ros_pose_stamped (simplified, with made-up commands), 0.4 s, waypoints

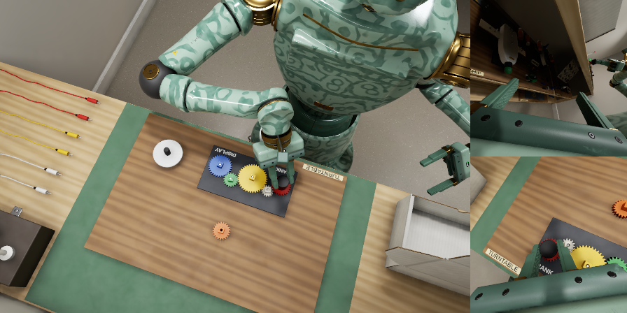R 462 -40 867, 42 37 -83, 65 -76 0, 31. L 234 366 709, 71 -66 -24, -30 -60 74, 110. Base. Camera 764 -58 1739, -34 -12 -93, -37 93 1
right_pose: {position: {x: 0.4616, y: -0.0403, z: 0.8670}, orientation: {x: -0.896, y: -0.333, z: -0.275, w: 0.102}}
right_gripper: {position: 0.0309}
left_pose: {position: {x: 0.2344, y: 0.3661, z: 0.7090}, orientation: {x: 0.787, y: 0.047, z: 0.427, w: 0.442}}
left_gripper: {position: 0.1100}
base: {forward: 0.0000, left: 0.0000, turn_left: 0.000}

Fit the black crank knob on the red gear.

right_pose: {position: {x: 0.4615, y: -0.0399, z: 0.8551}, orientation: {x: -0.896, y: -0.332, z: -0.275, w: 0.102}}
right_gripper: {position: 0.0001}
left_pose: {position: {x: 0.2344, y: 0.3660, z: 0.7090}, orientation: {x: 0.788, y: 0.047, z: 0.427, w: 0.442}}
base: {forward: 0.0000, left: 0.0001, turn_left: 0.000}
